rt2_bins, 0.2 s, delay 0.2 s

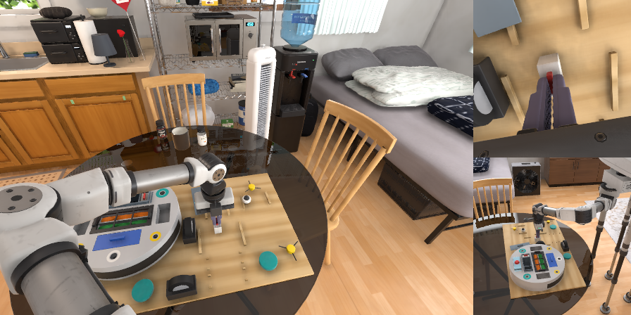R 683 -137 56, 0 -1 -100, -18 -98 1, 5. Base. Camera 250 -32 656, 73 -30 -61, -37 -93 0

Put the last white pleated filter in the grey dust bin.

0 136 143 153 128 128 128 255 128 128 128
